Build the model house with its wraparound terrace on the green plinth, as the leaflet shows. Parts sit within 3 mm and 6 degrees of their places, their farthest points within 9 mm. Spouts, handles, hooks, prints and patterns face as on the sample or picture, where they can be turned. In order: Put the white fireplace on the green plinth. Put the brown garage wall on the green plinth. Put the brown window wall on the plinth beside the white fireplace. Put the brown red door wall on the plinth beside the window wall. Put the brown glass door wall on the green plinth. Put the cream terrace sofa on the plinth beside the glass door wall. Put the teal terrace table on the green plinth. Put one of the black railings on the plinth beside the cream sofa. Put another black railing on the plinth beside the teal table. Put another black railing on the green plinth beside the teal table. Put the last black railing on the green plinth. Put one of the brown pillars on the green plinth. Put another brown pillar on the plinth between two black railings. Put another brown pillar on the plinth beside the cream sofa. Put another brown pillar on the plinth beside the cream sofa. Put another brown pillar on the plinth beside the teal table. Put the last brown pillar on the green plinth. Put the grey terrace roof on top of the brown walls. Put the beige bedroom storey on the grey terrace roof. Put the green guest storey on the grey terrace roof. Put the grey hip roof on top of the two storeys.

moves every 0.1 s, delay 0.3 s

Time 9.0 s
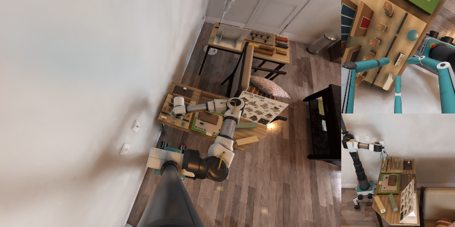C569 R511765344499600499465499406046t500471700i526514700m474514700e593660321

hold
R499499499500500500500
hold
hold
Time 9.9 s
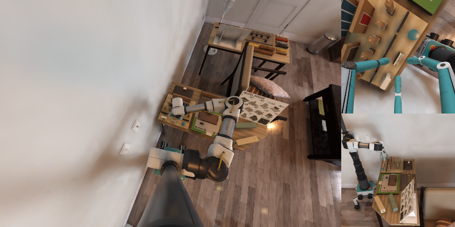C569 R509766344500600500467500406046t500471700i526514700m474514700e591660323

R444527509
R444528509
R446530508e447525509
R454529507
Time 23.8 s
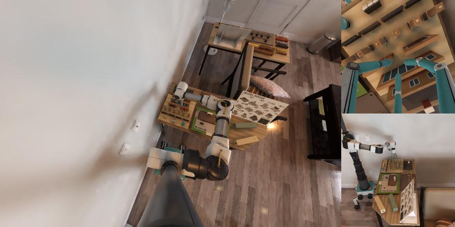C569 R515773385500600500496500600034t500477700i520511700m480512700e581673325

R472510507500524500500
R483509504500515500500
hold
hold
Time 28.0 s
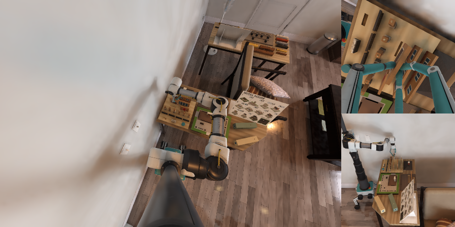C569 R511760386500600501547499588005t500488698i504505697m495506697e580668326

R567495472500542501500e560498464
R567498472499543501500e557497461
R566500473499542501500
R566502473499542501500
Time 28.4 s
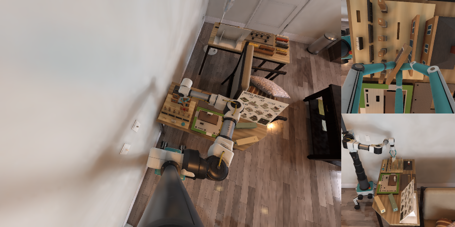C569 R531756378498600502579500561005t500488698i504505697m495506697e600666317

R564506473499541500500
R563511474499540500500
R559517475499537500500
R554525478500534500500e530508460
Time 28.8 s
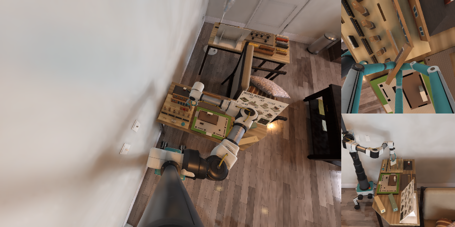C569 R554757369498600502599502515004t500488698i504505697m495506697e615666304

R546532480500529500500
R537540484500524500500
R526543489500517500500
R516542493500511500500
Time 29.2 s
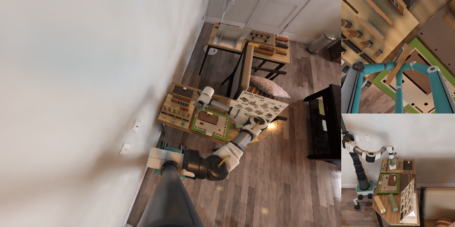C569 R570765363498600502598502480004t500488698i504505697m495506697e625669292

R507532495
R502519498
R500508498
hold
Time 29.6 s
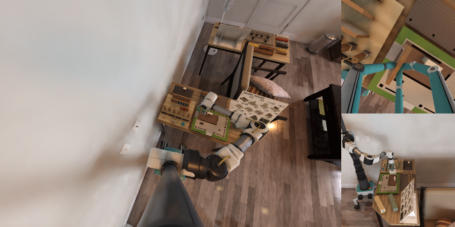C569 R576778361498600502595503468004t500488698i504505697m495506697e626674288

R499500499
hold
hold
R498500499
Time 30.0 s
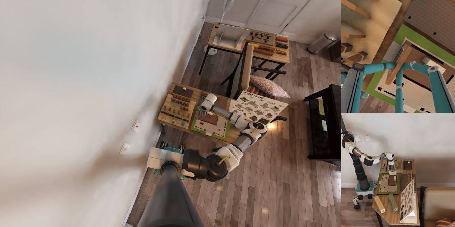C569 R576779361498600502594503467004t500488698i504505697m495506697e626675288

R497501499
R497503499t500518494i485486491m515487492
R498504499
R498504499
R499504499
R499503499
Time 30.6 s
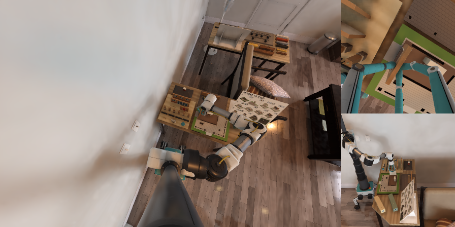C569 R576780361498600502594503467004t500488699i504505697m495505697e626676288

R499503499t500522492i481485490m519486490
R498507499t500531487i471479482m529480482
R498510500t500532486i470478481m531479481e498502502
R498513499i469479480
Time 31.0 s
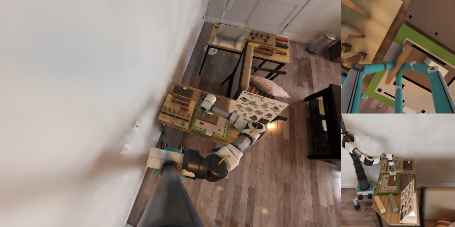C569 R576781361498600502594503467004t500488699i504505697m495505697e626677288

R498513499t500532486m531479481
R499512498
hold
hold
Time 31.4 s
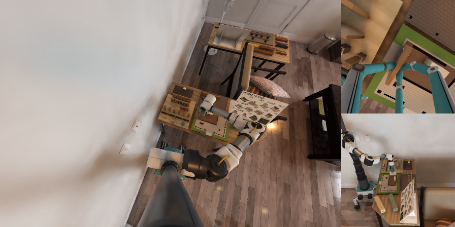C569 R576783362498600503595503467004t500489698i503506697m496506697e625677290

hold
R499504499
R499500499500500500500t500524491i476483487m524483487
R498499499t500508497i492494496m509494496
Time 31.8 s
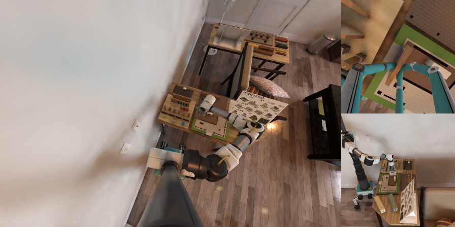C569 R576784362498600503595503468004t500490698i503506697m496506697e625677290

R499499499t500499500i501500500m499500500
Rt500499500i501500500m499500500
Rt500498500i501500500m499500500
Rt500498500i501500500m499500500
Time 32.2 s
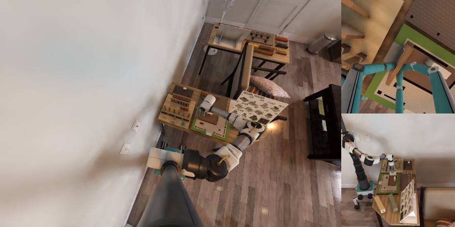C569 R575783362498600503595503468008t500488698i504508697m494508697e625677289

Rt500494500i506503500m494502500
Rt500488501i514505501m487505501
Ri515505502m487505502
Rm491503502
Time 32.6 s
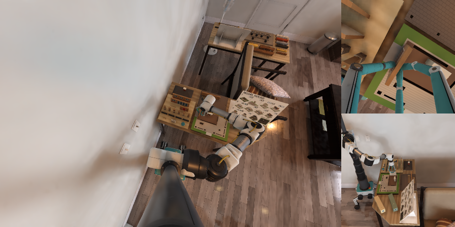C569 R575784361498600503595503468013t500484698i507509697m492508697e625677289

Ri505501501
Rm498500500
hold
Rm499500500
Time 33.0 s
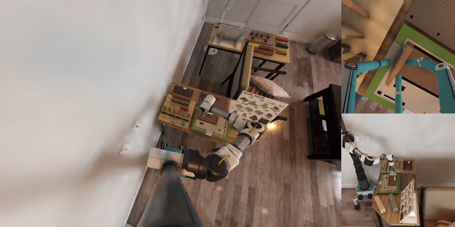C569 R575784361498600503595503468039t500474699i522513699m478513699e625677289

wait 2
R500492499
R502484498
R502475499
R499472500500498500500
R492475507500492500500
R483482517500484499500t500502500i498498500m502499500e490491518
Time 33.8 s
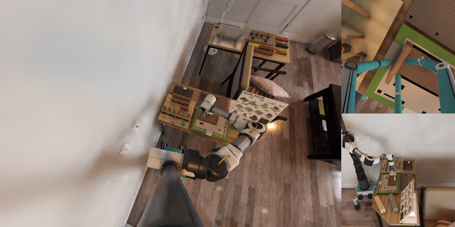C569 R576780361498600503595503467039t500474699i522513699m478513699e626676288

R473488529500474499500i496497499m504497499
R464492538500466498500t500509498i488493496m512493496
R459494544500461498500t500501500i498499500m502499500
R456495547500458499500t500498501i504502502m496502502
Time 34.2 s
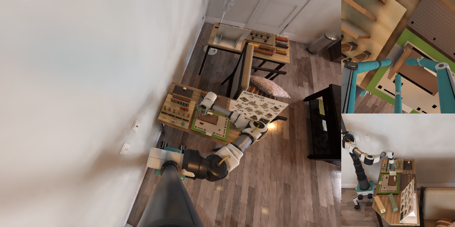C569 R572774365498600503598503480035t500476699i520512699m479512699e624673292

R455496548500457499500e453500546
R455497548500456499500e450498544
R456497548501457499500
R456498547501457499500
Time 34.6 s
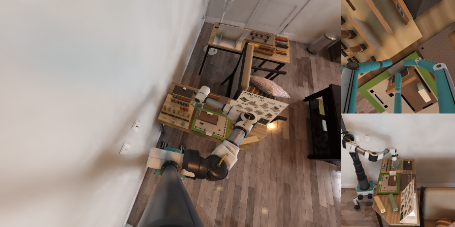C569 R560773379498600501597501523033t500477699i520511700m480511700e611673306

R457498545501458499500
R458499544500458499500
R460501543500460499500
R462504541500462499500
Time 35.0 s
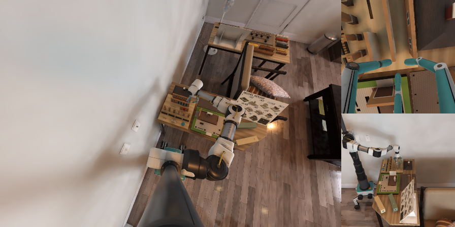C569 R547773393499600501577500563034t500477699i520511700m480511700e595673318

R467508534501468499500
R474510526501475500500
R484509515501484500500
hold
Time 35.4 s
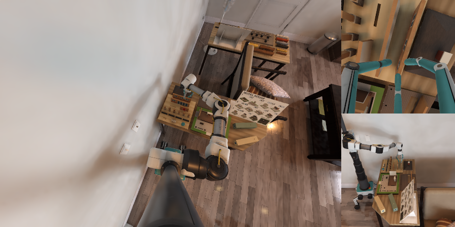C569 R536774406499600500546501589034t500477699i520512700m480511700e574675326

R497501502
hold
hold
hold
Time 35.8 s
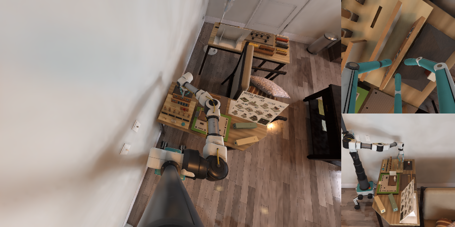C569 R533776410499600500533500594034t500477699i520512700m480511700e566677328

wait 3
R499499498
hold
hold
R500507498
R500515498e488507501
R499523498
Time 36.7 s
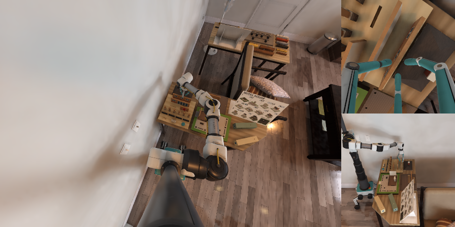C569 R532776410499600500533500594034t500477699i520512700m480511700e566677328

R499525499t500503500i497498500m503499500
R498518498t500508500i492496500m508496500
Rt500501500i498499499m502499499
R499503497t500507498i491495497m509495497
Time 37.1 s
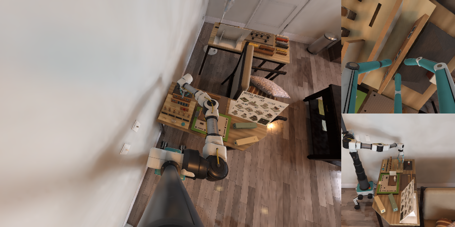C569 R532783410499600500533500594030t500479699i519510700m481511700e563680327

Rt500503500i498499500m502499500
Ri498499501m502499501
Rt500502501i498499501m502499501
Rt500504500i496498500m504498500
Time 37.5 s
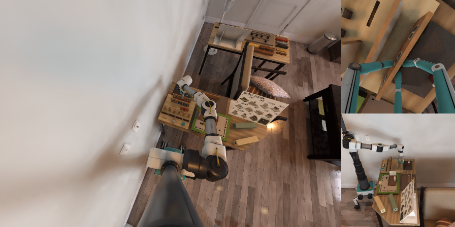C569 R532785410499600500533500594017t500485699i513507699m487508699e562682327

Rt500501500i499499500m501499500
Rt500508497i490493496m510493496
Rt500516493i482488491m518488491
Rt500519492i479487489m520487489
R499497499i486488492m514488492
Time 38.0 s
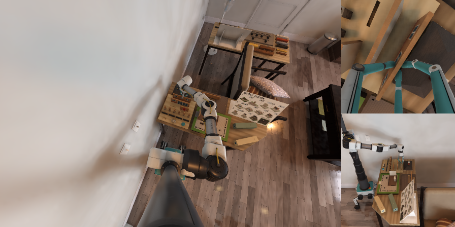C569 R532785410499600500533500594013t500486700i510507699m490507699e562682327

R499492498t500521492i484486492m515486492
R499485498i484485492m515485492
R499472499t500520493
R499461499i485484492m515484492
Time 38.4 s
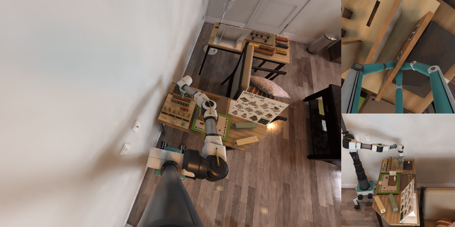C569 R532785410499600500533500594005t500488698i504505697m496505697e562682327

R499454499
R499455498e515476503
R499467498t500520493i487484492m513485493e508482503
Rt500519493i483488491m517488491
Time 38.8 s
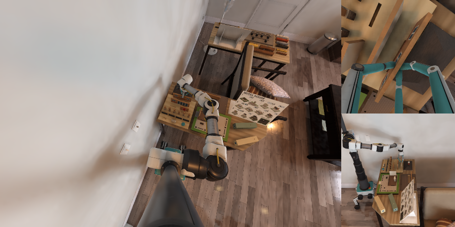C569 R532777410499600501533500594004t500487699i504505697m496505697e568677327

hold
Rt500518494i484489492m515489492
Rt500517494
Ri485489492
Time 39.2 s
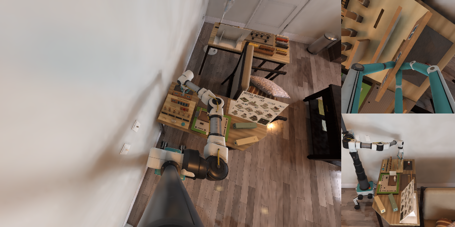C569 R532768410499600501533500594004t500487699i504505698m496505697e570672328

R499497498500499500500m514489493
R502490497500496500500t500516494i486489493
R506482494500491499500
R514477490500481499500
R522477486500471499500
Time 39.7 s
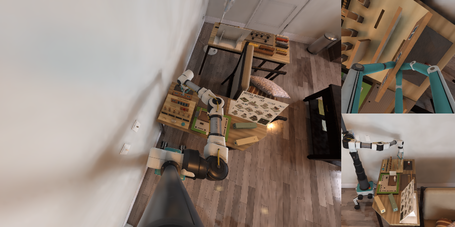C569 R532768410499600500533500595004t500487699i504505698m496505697e571672328

R528481482500463499500e537486490
R532485480500459499500e539488488
R533489479500457499500e539489485
R534491479499456499500e537493483
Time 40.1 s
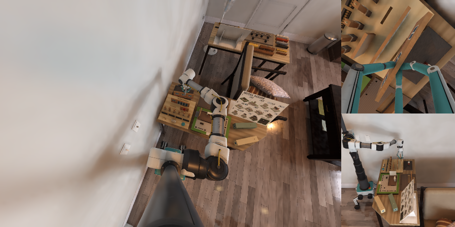C569 R537762407500600500513500599004t500487699i504505698m496505697e580668326

R533493478499455499500e535493483
R533494479499455499500e532494484
R533494479499455499500e532493482
R534495479499455499500e531494481
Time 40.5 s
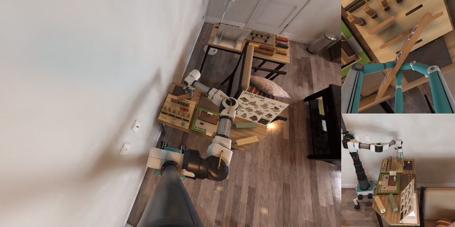C569 R547759401501600501468499595004t500487699i504505698m496505697e592664321

R534495479499455499500e529494482
R533495479499456499500
R533495479499456499500
R533494479499456499500
